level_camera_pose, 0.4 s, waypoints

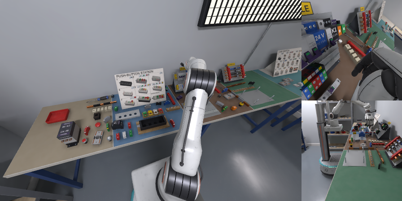R 396 611 789, -1 100 1, 91 0 42, 60, tips 22 11 176, 21 122 178, 9 62 105, -14 57 94, -30 55 84. Base. Head -19 45. Camera 1588, 0 71 71, 100 0 0
R599653447499600501591500542060t500500500i500500500m500500500r500500500l500500500 B500500500 E500500

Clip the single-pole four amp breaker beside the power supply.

R598657452500600500598500519059 E501500
